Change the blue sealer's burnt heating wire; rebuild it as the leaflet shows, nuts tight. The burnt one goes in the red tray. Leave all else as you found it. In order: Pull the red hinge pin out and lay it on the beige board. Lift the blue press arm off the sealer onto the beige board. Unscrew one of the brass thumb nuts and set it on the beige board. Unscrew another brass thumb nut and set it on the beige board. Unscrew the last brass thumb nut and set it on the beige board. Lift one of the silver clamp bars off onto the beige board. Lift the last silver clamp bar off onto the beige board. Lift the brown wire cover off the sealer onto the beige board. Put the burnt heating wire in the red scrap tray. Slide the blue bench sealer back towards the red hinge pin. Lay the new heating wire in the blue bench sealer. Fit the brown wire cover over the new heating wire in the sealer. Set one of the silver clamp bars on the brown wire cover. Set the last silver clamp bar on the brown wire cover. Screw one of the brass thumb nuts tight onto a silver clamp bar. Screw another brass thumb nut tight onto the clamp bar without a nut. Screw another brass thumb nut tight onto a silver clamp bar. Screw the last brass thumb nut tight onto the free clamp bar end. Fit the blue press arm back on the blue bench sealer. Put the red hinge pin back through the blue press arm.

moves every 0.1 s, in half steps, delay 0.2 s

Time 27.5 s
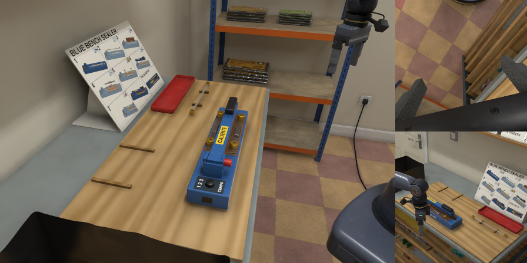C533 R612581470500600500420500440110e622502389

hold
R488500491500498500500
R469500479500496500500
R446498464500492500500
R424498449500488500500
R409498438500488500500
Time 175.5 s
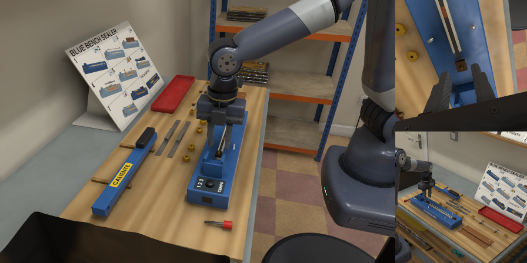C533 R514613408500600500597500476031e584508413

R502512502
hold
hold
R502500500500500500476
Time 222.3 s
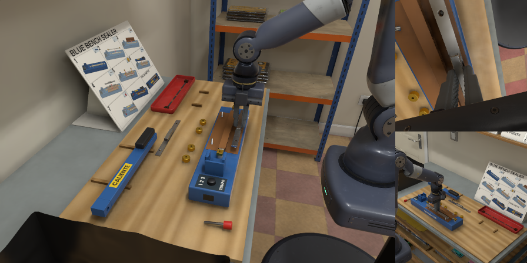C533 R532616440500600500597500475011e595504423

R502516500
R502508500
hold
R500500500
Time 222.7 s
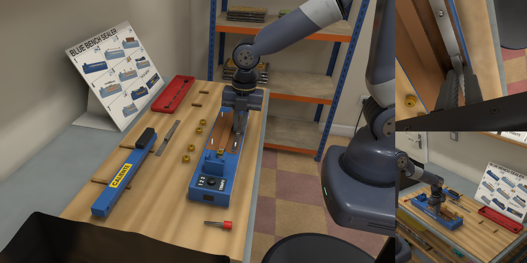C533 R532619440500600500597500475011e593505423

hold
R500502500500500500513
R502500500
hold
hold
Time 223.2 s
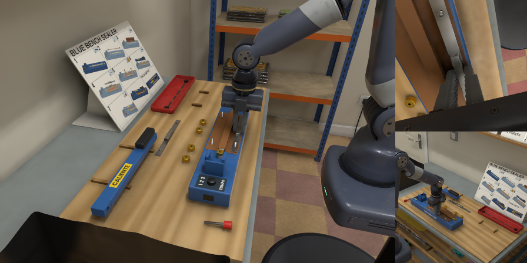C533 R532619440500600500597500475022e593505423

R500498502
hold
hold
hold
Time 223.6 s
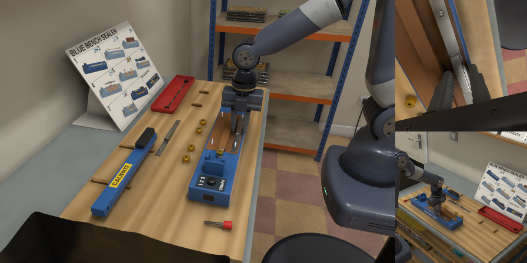C533 R532619440500600500597500475024e593505423

hold
R502480500
R496462500
R468460507
R435468515
R413484518
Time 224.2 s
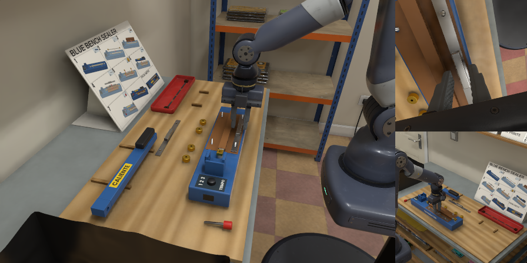C533 R531614440500600500597500475024e594504423

R403496520
R399500521
R399500521
R399500523
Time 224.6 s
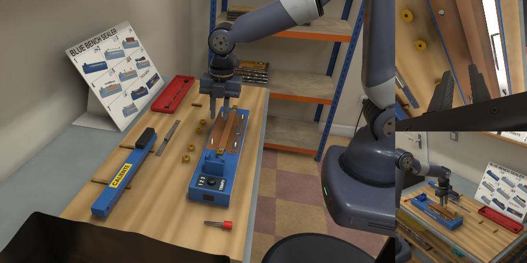C533 R511611444501600500597499475024e579511426

R401500522
R409504520
R421510516
R448518510
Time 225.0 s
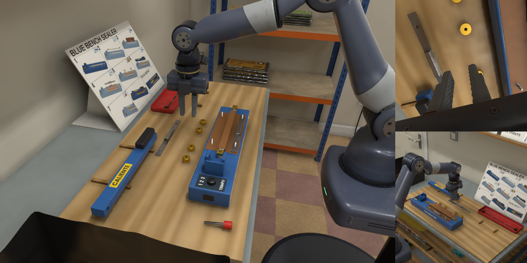C533 R488611449501600500597499475024e562524430

R474524507
R492516504
hold
R502498500
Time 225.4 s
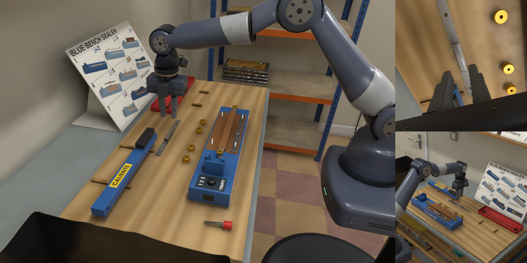C533 R478615451501600500597499475024e556531432

hold
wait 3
R504496500
hold
hold
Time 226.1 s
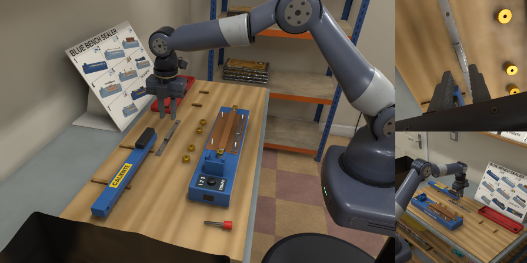C533 R478616451500600500597500475024e556531431

hold
R502522500
R502546500
R502560502
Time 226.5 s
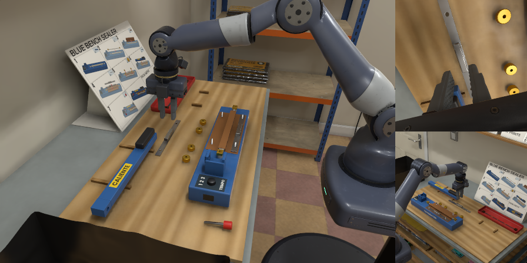C533 R478617451500600500597500475024e555531432

R502558502
R504546500
R504532500
R502514500
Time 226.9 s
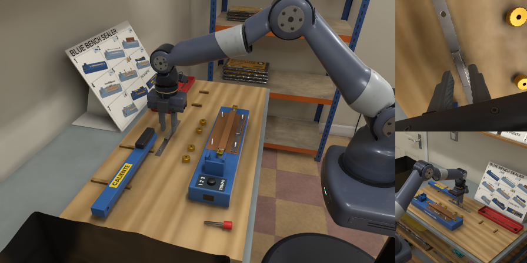C533 R478630451500600500597500475024e552535432

R502504500
hold
R502498500500498500476
hold
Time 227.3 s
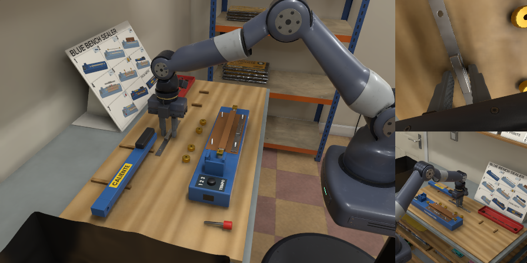C533 R478632451500600500597500475024e552536432

hold
hold
hold
hold
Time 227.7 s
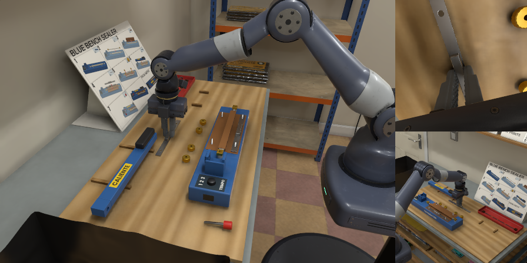C533 R478632451500600500597500476011e552536432

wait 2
R502480502
R504456500
R510428500
R524412497
R554418492
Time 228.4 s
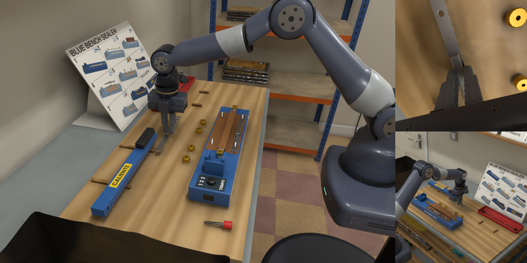C533 R479623451500600500597500476011e555532432

R583438484500502500500
R601462481
R607482481
R607494481
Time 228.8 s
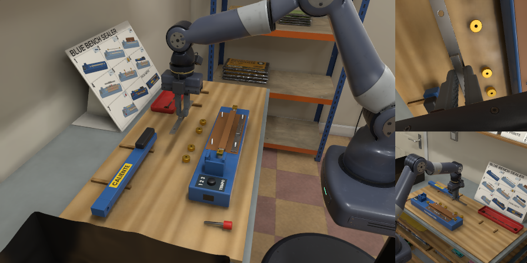C533 R495610448500600500597501475011e570518428

R595500484
R567512487
R536520492
R514516497
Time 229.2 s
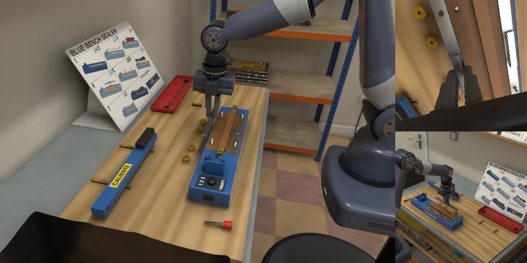C533 R515611444500600500597500475011e584509425

hold
hold
hold
R500506502
R502514502
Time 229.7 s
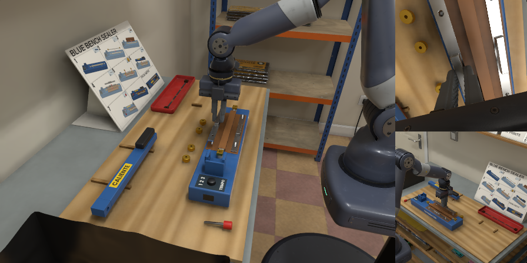C533 R516613444500600500597500475011e584509425

R502518502
R500518500
R502518500
R502516500
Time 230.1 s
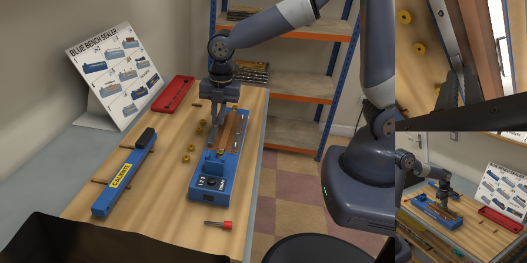C533 R516616444500600500597500475011e582510426

hold
R502502500
hold
hold
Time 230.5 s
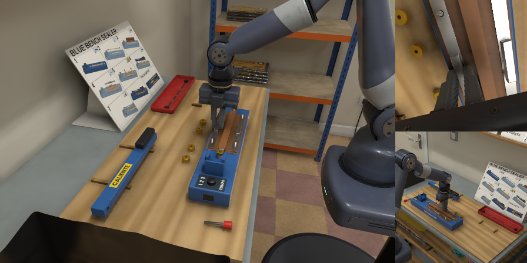C533 R516619444500600500597500475011e581510426

R502500500500500500513
R502498500
hold
hold
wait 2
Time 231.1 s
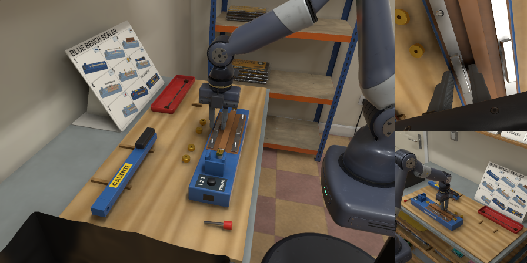C533 R516619444500600500597500475024e581510426

hold
R502480502500506500500
R498464504500518500500
R491460512500550500500
R479468521500582500510
R471482531500598500500
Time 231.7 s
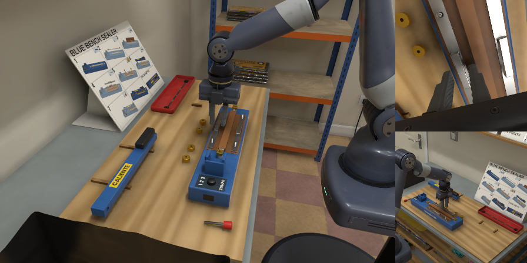C533 R516614445500600500594500465024e583509426

R468498535500600500500
R466508538500600500500
R466516536500600500500
R471526531500600502500
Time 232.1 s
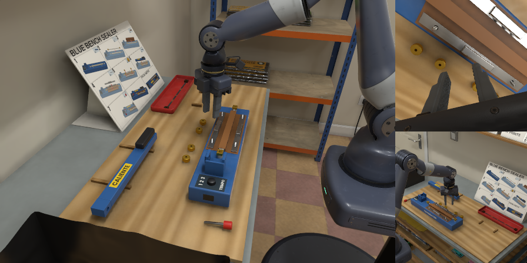C533 R509611451500600500546500411034e578513429

R477534525502596502500
R487538515500566500500
R494536506500536500500
R500520504
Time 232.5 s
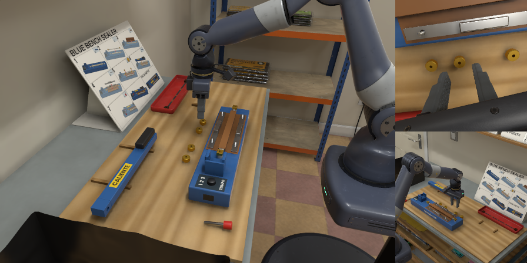C533 R503618458500600500476500403034e571518433

R502506500500504500500
R502498500
hold
R502500500
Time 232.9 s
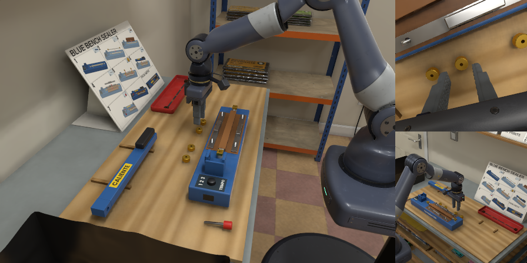C533 R502622458501600500466500406034e570519434

R502514500
R502528500
R502532500
R502532500
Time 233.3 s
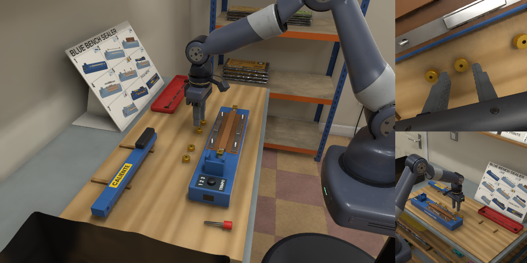C533 R502625458500600500466500406034e568520434

R502528500
R502520500
R502510502
hold
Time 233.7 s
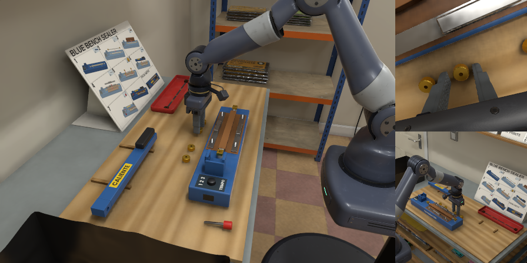C533 R502631458500600500466500406034e566522435

hold
R502498500500500502478
hold
hold
